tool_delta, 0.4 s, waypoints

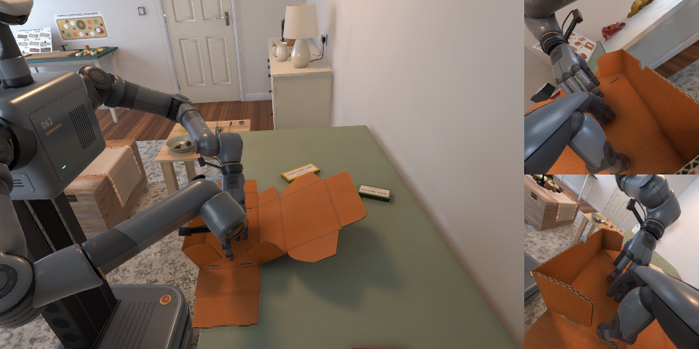R -114 586 594, -1 100 4, 2 -4 100, 46, tips 17 16 124, 26 78 125, 6 79 125, -15 79 121. L -125 607 724, 1 100 -2, -13 2 99, 64, tips 18 -5 123, 27 -86 125, 6 -86 125, -16 -86 121. Base. Camera 1406, -3 53 85, 100 6 0

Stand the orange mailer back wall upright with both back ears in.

R483466476497500489501t500500500i500500500m500500499r500500500 L501501511500500500498t499498500i500500500m500500500r500500500 B500500500
